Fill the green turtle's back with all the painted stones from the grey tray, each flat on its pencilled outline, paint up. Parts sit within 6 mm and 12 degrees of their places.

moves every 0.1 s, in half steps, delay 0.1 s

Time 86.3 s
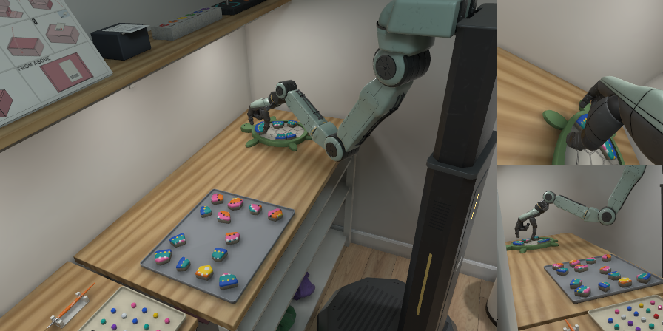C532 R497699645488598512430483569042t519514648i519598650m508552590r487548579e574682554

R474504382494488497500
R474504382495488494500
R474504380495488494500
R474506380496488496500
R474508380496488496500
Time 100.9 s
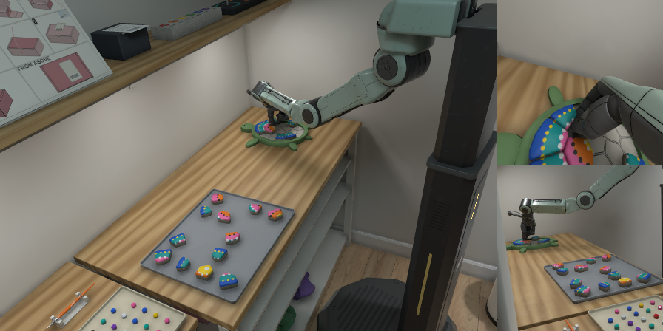C532 R519712682489598517579498561003t519540649i521572650m508552590r487548579e555655580

R504458500
R510460497500506500500
R517470490500514500500
R527478485502522502500
R538484482502530502500
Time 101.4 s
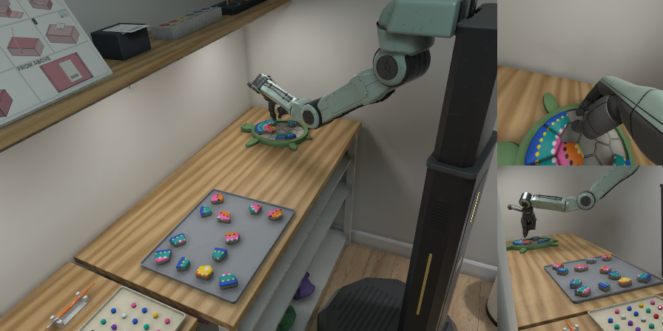C532 R522703681489598519583499556003t519540649i521572650m508552590r487548579e555657580

R550490477502538500500
R554496475504542500500
R550506477504540500500
R542508482502534500500
R533510487500526500500
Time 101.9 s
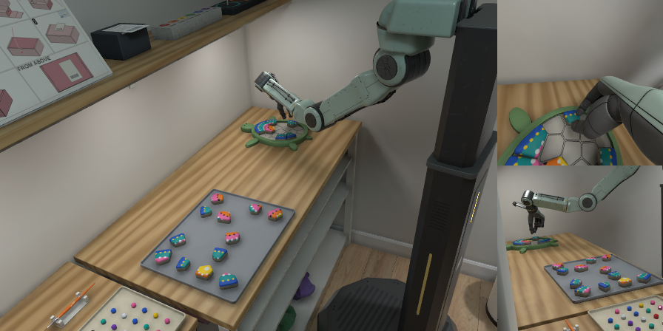C532 R535702675496597525597498524003t519540649i521572650m508552590r487548579e558659579

R523508490500518500500
R511504493500510500500
hold
hold
hold
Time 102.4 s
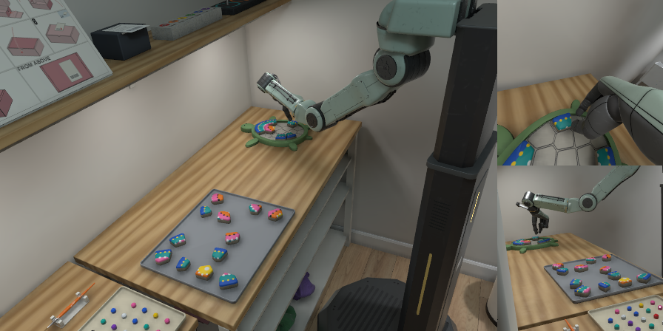C532 R540703673498597526599499512003t519540649i521572650m508552590r487548579e558659579

hold
R500516500500508500500
R500534500500514500500
R500540500
R500536500
R500526500
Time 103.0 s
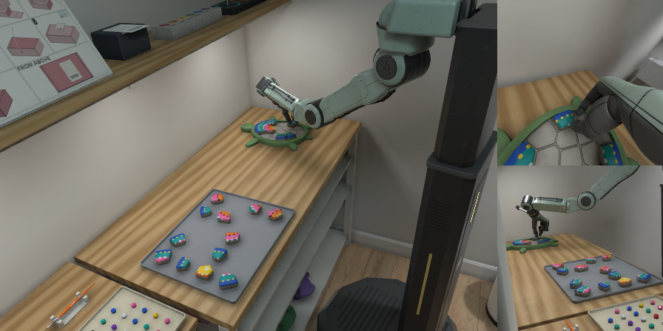C532 R540710673500597526600498506003t519540649i521572650m508552590r487548579e557656581

R500514500500502500500
R498506504
R497502508500504500500
R495498509500504500500
R496498504500504500500
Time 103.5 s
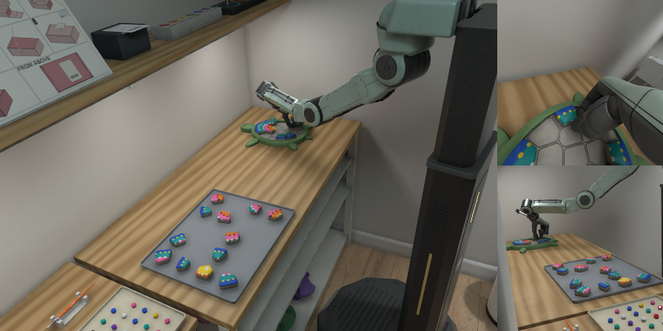C532 R539713674501597526600498503003t519540649i521572650m508552590r487548579e556653583

hold
hold
R500496500
R502488498
R502472498
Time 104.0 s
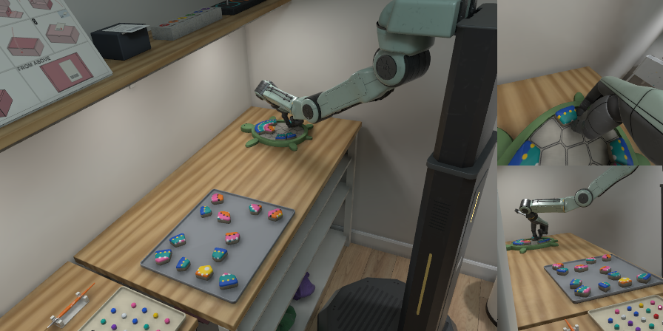C532 R539712675501597526600498502003t519540649i521572650m508552590r487548579e556652584

R500458498
R497460494498494500500
R495472490496486498500
R492482485492478499500
R490484479490472499500
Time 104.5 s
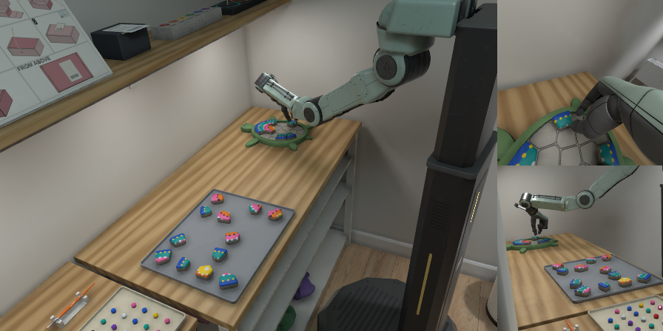C532 R538703673500597523600498510003t519540649i521572650m508552590r487548579e557656581

R487488473488464497500
R483494468485456495500
R481500466483454494500
R483504468485454491500
R485506473487460493500
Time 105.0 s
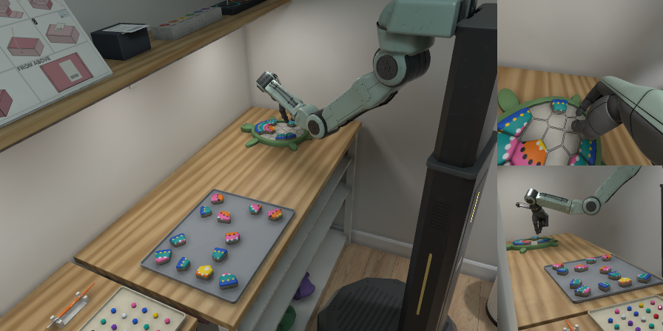C532 R534701664497600509589498546003t519540649i521572650m508552590r487548579e560666572

R486506477489468493500
R488506483491476495500
R493506487496482496500
hold
hold
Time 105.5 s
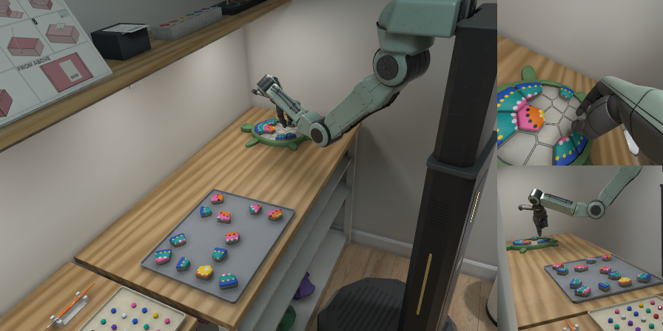C532 R531703658501600502574498567003t519540649i521572650m508552590r487548579e561669568

hold
R500500500498500500500
hold
R500500500500500500500
hold
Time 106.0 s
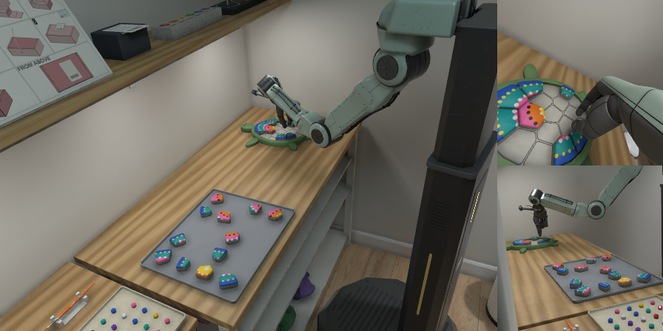C532 R531703658501600501574498567003t519540649i521572650m508552590r487548579e561669568

hold
R502516500500510500500
R502532502500518500500
R502538502500512500500
R500536500500504500500
R500528498
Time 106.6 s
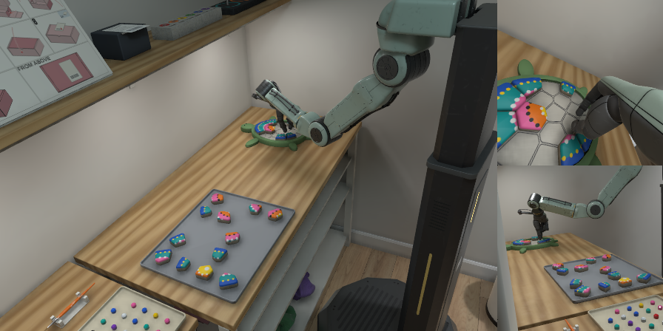C532 R532710659501600501580498561003t519540649i521572650m508552590r487548579e561668569

R502516498
R506506495
R509500493
R509498493
R507500493
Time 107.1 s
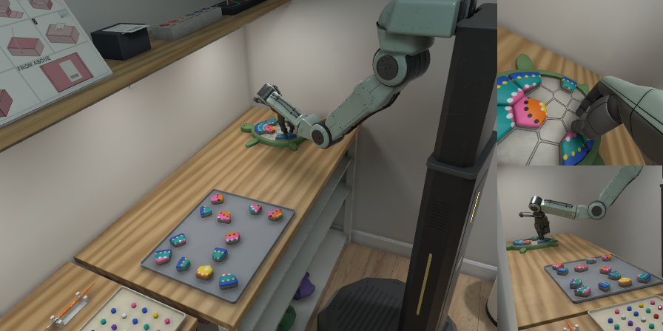C532 R533712657501600501579498561003t520540649i521572650m508552590r487548579e562670567

hold
hold
R498494502
R498488502
R498472500
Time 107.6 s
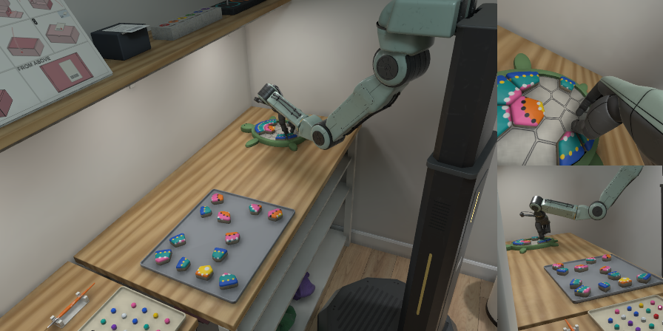C532 R533711657501600501579498561003t520540649i521572650m508552590r487548579e562670567

R498458498
R490460497500496500500
R479470494500492500500
R465478491500486500500
R454484486500482500500
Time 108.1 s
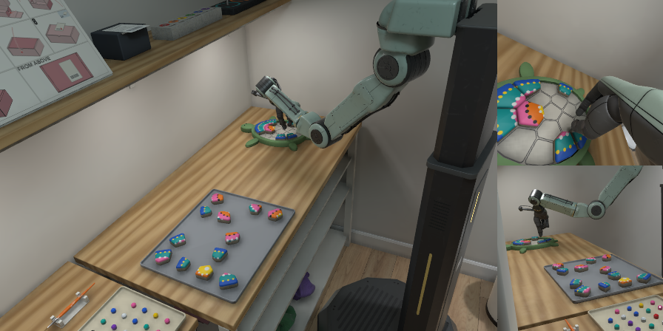C532 R529702656501600501576498565003t520540649i521572650m508552590r487548579e560669567

R452494485500482500500
R452502487500482500500
R463506490500484500500
R473508493500488500500
R487506495
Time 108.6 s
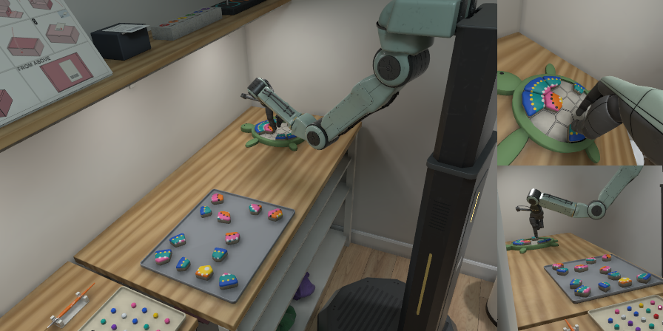C532 R518703653502600501565498576003t520540649i521572650m508552590r487548579e556669565

hold
R500500500
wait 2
R500516498500506500500
R502534498500512500500
R502538498
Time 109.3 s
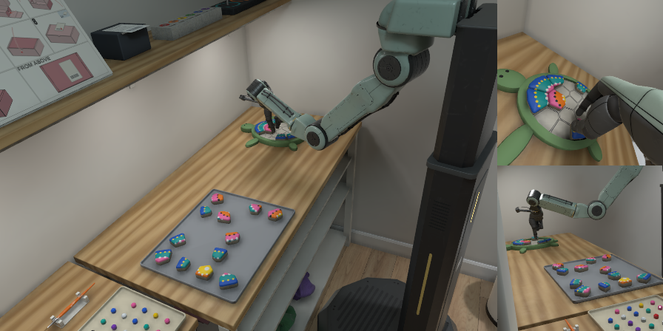C532 R517705652502600501567498574003t520540649i521572650m508552590r487548579e556669565

R500534500
R500526500
R500516500
R506506495500498502500
R509502493
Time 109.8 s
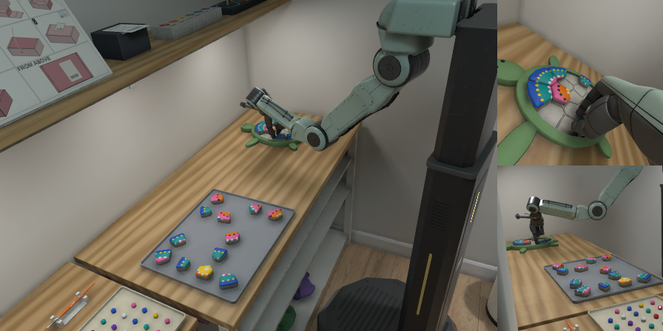C532 R517713652501600501568498573003t520540649i521572650m508552590r487548579e557670563

R509500493500496500500
R507500493
R504500498500498500500
R500498500
R498494500
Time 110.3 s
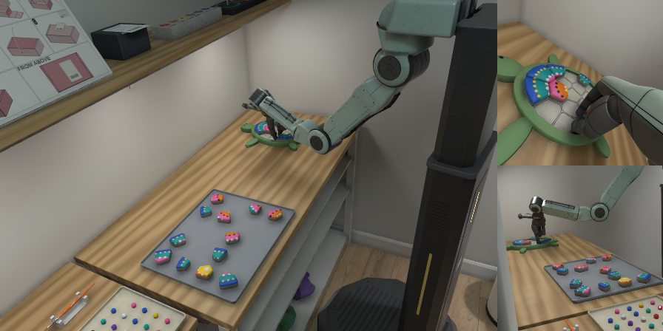C532 R519713651501600501566498575003t520540649i521572650m508552590r487548579e559672562

R498486502
R498466502
R500450500
R500462500
hold
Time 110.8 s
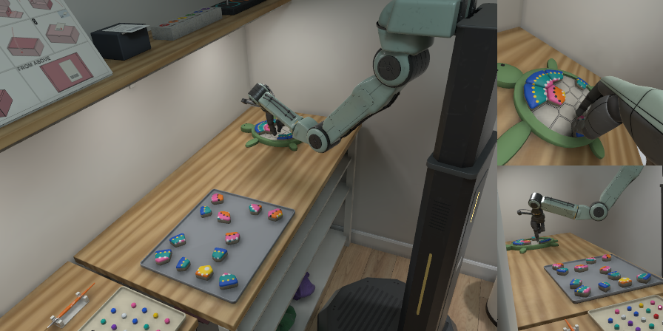C532 R519705651501600502566498575003t520540649i521572650m508552590r487548579e557670563

R500500500
hold
R498500498500498500500t500498500i500502500
R492498485500492500500t500495500i499505500
R483498468500484500500t500492500i499508500
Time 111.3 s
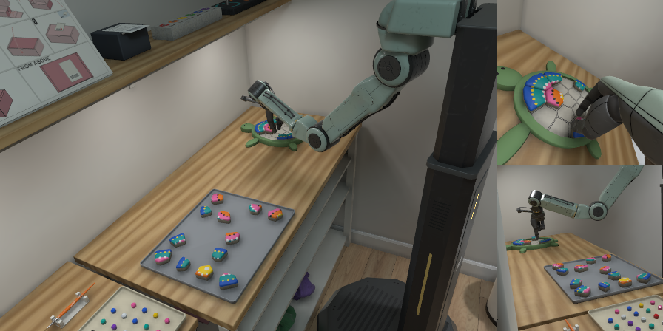C532 R518704651501600501565499576004t520539649i521573650m508552590r487548579e558671562

R471498449500474500500t500490500i499510500
R461496431500466500500t500489500i499511500
R451496412500456502500t500489500i499511500
R444496399500448502500t500489500i499511500
R441496393500446502500t500488500i500511500
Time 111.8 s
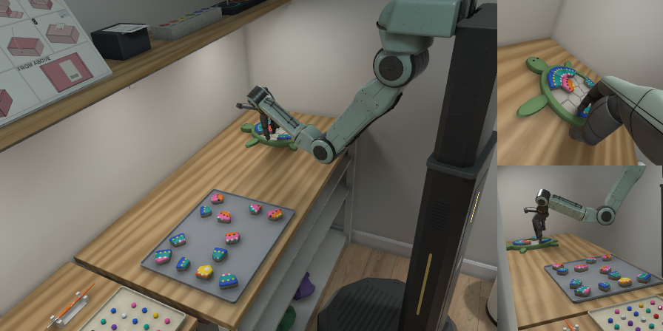C532 R508703632500600502538498593027t520524649i520589650m508552590r487548579e562680548

R439496393500446502500t500488500i500511500
R439496393500444502500t500488500i500511500
R439498393498444502500
R439500393496444502500
R439500393496446502500
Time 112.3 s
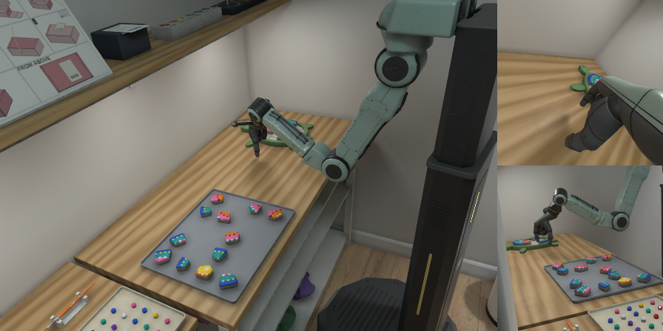C532 R492702603498600502486498599052t520508649i520604650m508552590r487548579e568686534

R439498393498446504500
R439500393498444504500
R439500391496444502500
R437500394496444502500
R437502394496444502500
